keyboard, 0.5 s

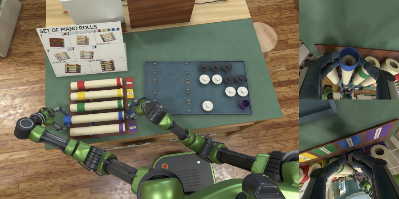R -119 1149 288, -66 75 -6, -8 -15 -99, 17, tips 0 -18 145, 12 17 147, -12 16 147. L -451 1144 243, 48 88 4, -9 0 100, 42, tips 0 30 145, 12 -30 146, -12 -29 146. Base. Camera 1194, 0 95 30, 100 0 0

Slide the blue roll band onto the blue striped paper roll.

L> d3 f2 l3 x15
